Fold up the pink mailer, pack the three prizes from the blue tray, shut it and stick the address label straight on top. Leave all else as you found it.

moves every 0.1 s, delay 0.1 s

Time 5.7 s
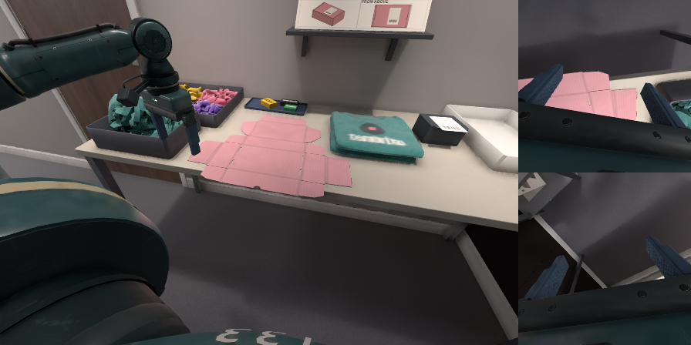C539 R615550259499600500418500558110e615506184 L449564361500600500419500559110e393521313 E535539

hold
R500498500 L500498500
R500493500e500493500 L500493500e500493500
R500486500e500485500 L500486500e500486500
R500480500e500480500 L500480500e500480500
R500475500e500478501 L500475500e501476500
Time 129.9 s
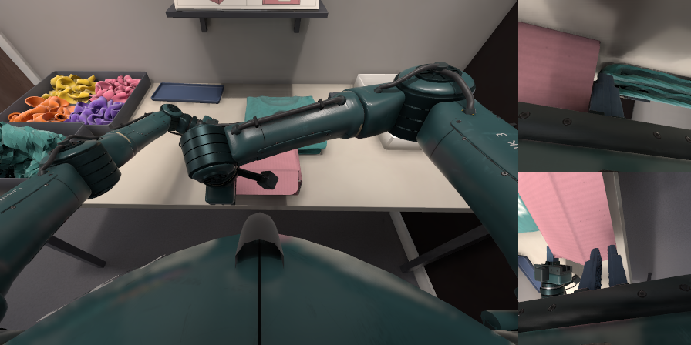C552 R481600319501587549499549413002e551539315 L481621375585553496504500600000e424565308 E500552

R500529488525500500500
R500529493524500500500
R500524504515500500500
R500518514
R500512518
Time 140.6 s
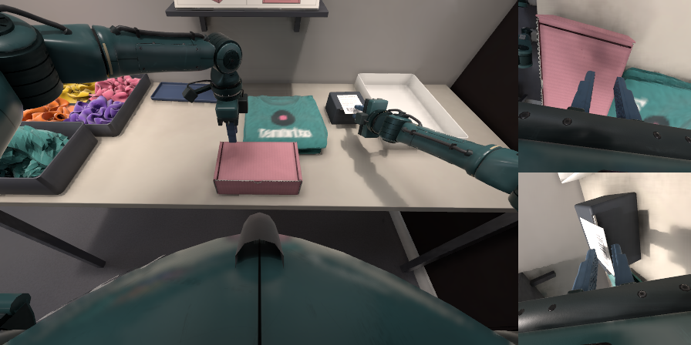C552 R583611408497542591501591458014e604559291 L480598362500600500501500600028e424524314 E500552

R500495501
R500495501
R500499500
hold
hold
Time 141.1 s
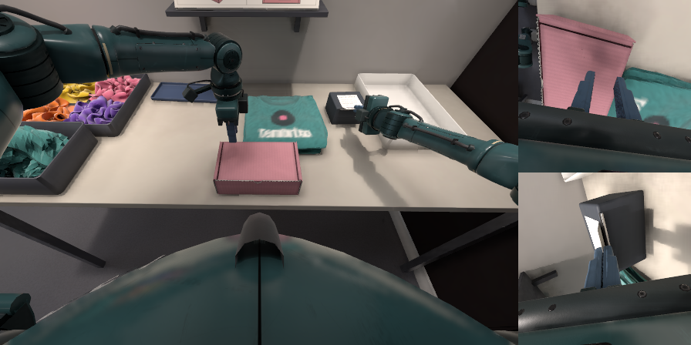C552 R583609408496542590502591458000e604558291 L480598362500600500501500600028e424524314 E500552

hold
R499491502
R498482504
R497475508
R497473508
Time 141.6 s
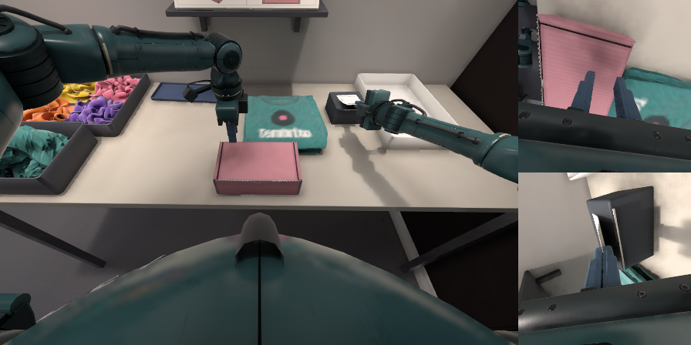C552 R583603410496542590502591458000e605553293 L480598362500600500501500600028e424524314 E500552

R495468501
R490467490
R480479476e515488488
R472494465
R468501461
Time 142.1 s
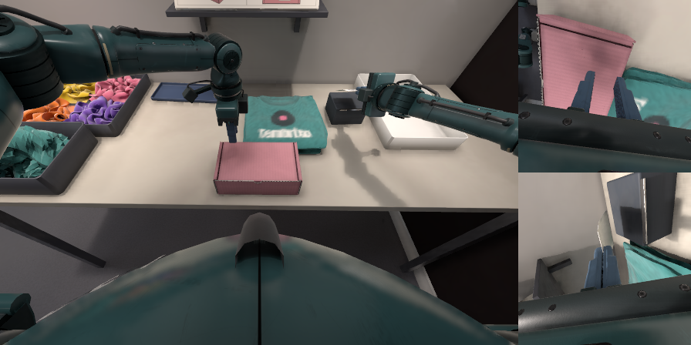C552 R576591404497543590502590457000e609546291 L480598362500600500501500600028e424525314 E500552

R468502461
R469502462500501500500
R468502461
R468502461
R468502461e499505499
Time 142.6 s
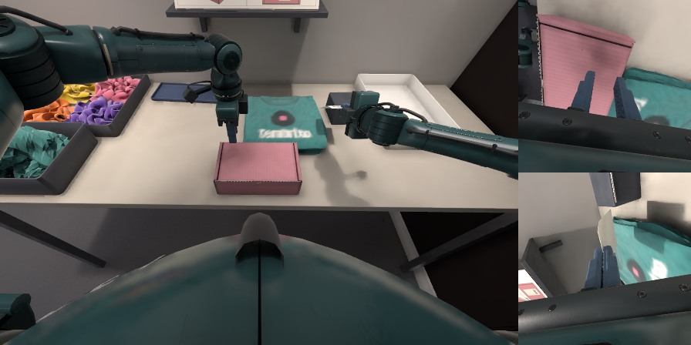C552 R559591383497542591501591458000e614549284 L480598362500600500501500600028e424525314 E500552

R468502461500501500500
R468502462
R468503462
R468502461
R468502461500501500500
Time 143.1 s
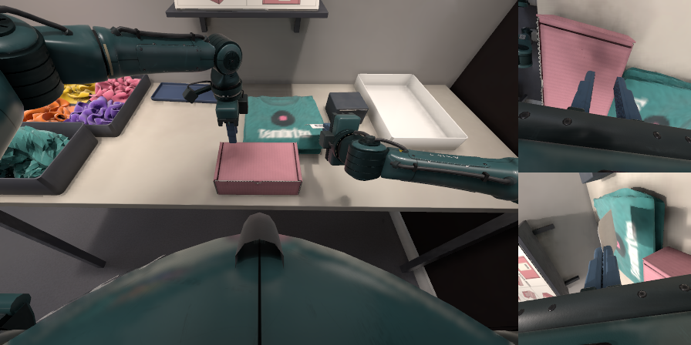C552 R540592360498542591501591458000e611555285 L480598362500600500501500600028e424525314 E500552

R468502462e481515514
R466502465e475516517
R463503469e468519519
R458506478500501500500e459522521
R454507489e452521521
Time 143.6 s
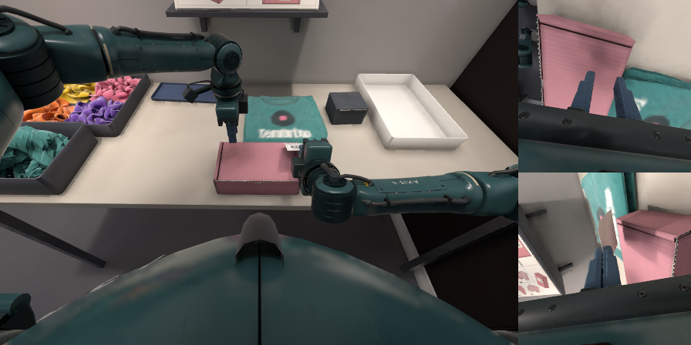C552 R520593342500542591500591458000e596565295 L480598362500600500501500600028e424525314 E500552

R451508496e449519519
R453508499e451516515
R471505499e469509508
R490501500
hold
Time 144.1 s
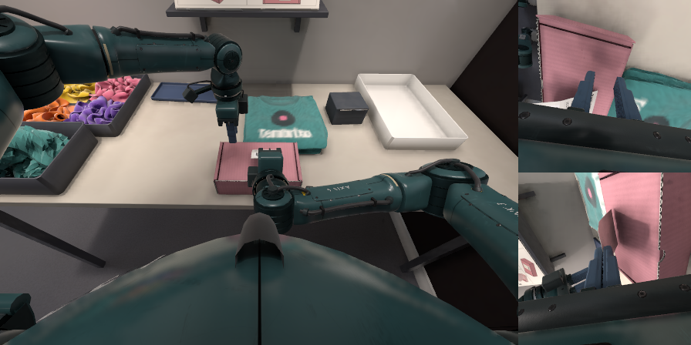C552 R502596341500542591500591458000e577571301 L480598362500600500501500600028e424525314 E500552

hold
R500510500
R500519500 L503501499
R500522500 L517504496
R500520500 L532507493e525503505
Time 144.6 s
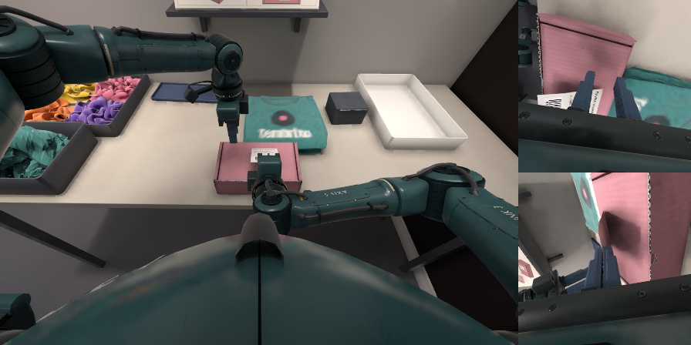C552 R502602341500542591500591458000e577574299 L483599361500600500501500600028e426525315 E500552

R501517500 L539511492e532504505
R501514499 L537515493
R500512500 L533523496
R499508501 L526527499
R500504500 L514522500
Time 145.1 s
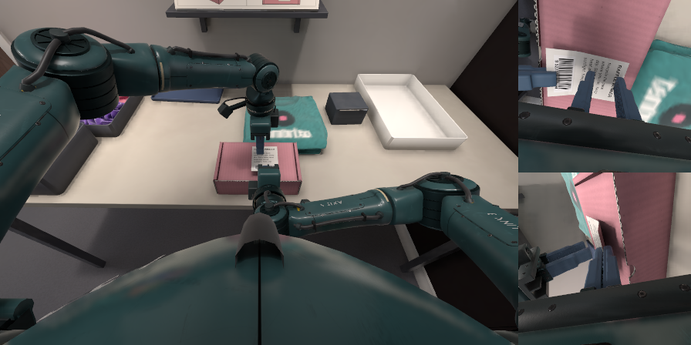C552 R502609341500542591500591458000e577577298 L501609358500600500501500600028e442532316 E500552

R500502500500500500510 L504513500
L500505500
hold
R500501499499500500500
R500500498
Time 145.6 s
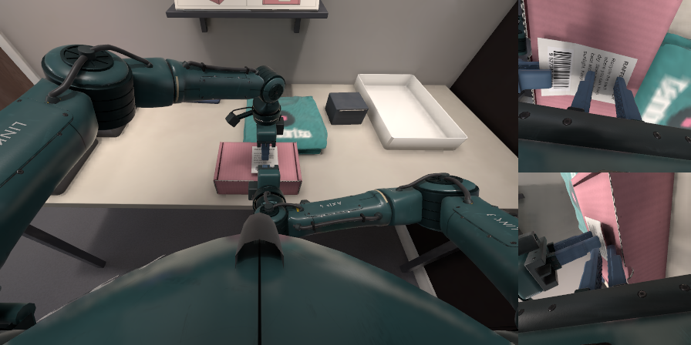C552 R502610341500542591500591458009e577577298 L503612358500600501501499600028e444534316 E500552

R500497492
R501491485498500500506
R512479487492501500500e512489503
R526470494486501500511e525479504 L500501500
R537473497482500500500e537475498 L500495499
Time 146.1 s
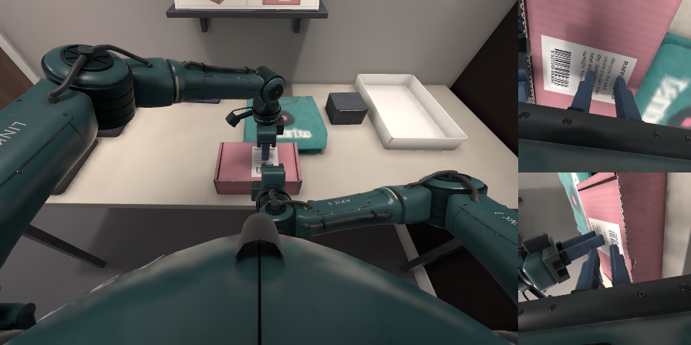C552 R508601336501552585499585448022e582573298 L503612358500600501501499600028e444534316 E500552

R543481499481500500506e544475491 L500488496
R547486500481501500500e546474485 L500484486
R548489499482501500506e544474481 L499488476
R547490499482501500500e541472479 L499499477
R548491500481501500506e538473476 L500509483
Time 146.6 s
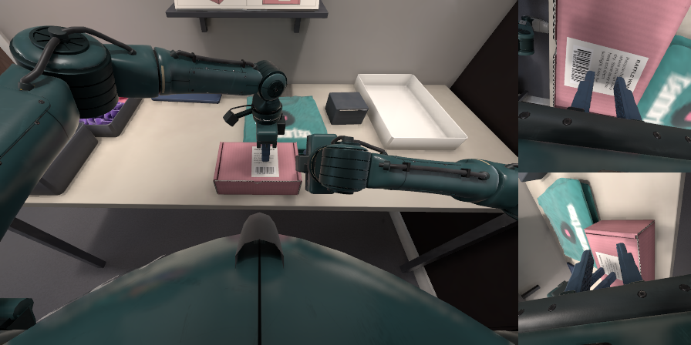C552 R532594336501578563499563422034e606558290 L502607350500600501501499600028e438529316 E500552

R548491500481501500500 L500515491
R544491499483500500500 L499516497e502505500
R527494499489500501500 L500510499
L500499500
L497482500
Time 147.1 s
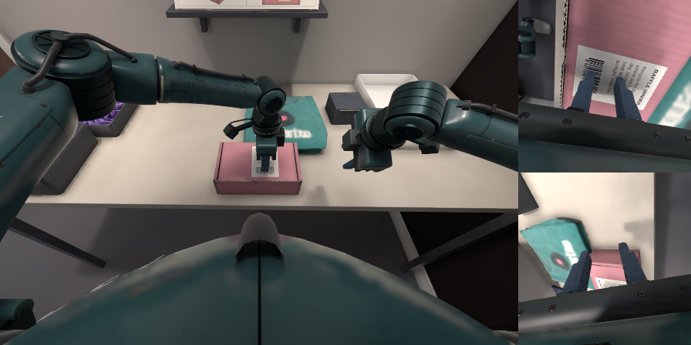C552 R550590335500591542498542409040e617550280 L502612347500600501501499600028e439530316 E500552

L491466499
L476467497
L461479496e464482494
L454487496
L453489495
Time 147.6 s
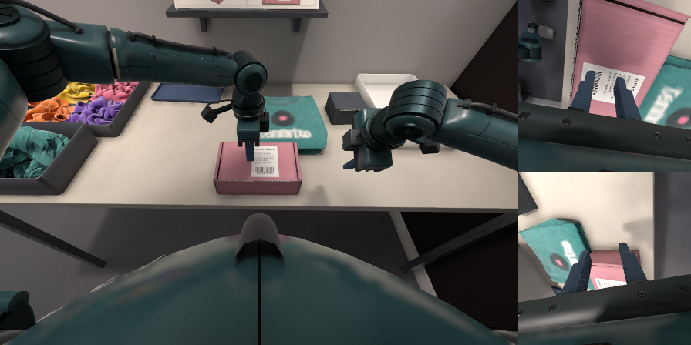C552 R550590335500591542498542409040e617550280 L487598346500600501501499600028e423521313 E500552

L453489494
L452489495e460491483
L453489495e462491481
L457490495e466495481
L473494497e480498488
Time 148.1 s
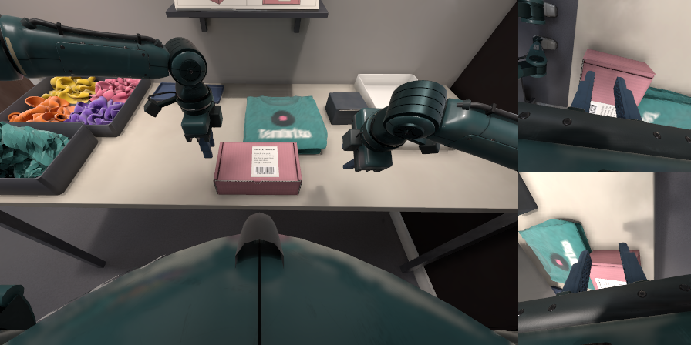C552 R550591335500591542498542409040e617550280 L462593344501600501501499600028e401517304 E500552

hold
R501500501
hold
hold
hold
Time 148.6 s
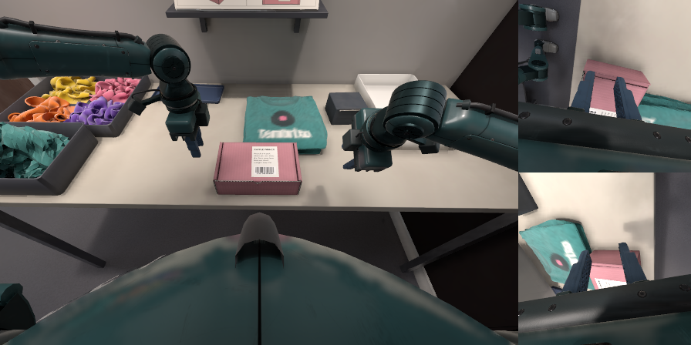C552 R550591335500591542498542409040e617550280 L460592344500600501501499600028e399517303 E500552

L500500500
hold
hold
hold
hold
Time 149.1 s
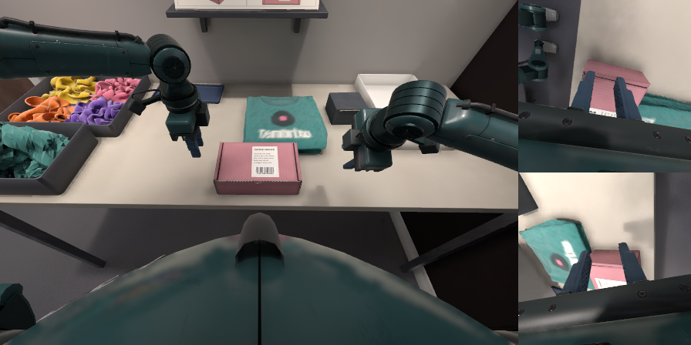C552 R550591335500591542498542409040e617550280 L460592344500600501501499600028e399517303 E500552

done
